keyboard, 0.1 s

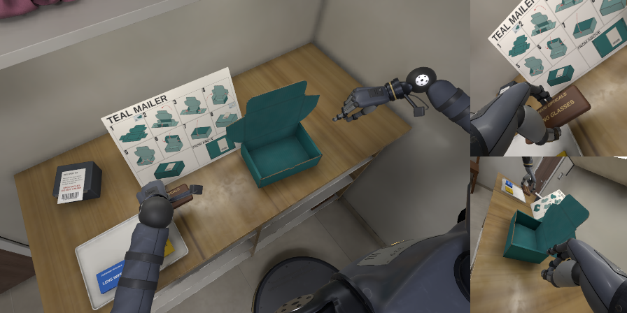R 377 716 564, -27 96 0, -96 -27 1, 16, tips 16 42 124, 23 95 127, 6 51 126, -10 40 66, -22 39 59. L -213 753 282, 0 100 0, 50 0 -87, 52, tips 15 -14 125, 24 -81 125, 6 -81 126, -10 -42 56, -22 -42 51. Base. Camera 870, -1 86 50, 100 1 0

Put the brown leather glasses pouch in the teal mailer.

R> x3 thumb 0 4 -2 middle 0 -3 -1 L> d20 w12 x15
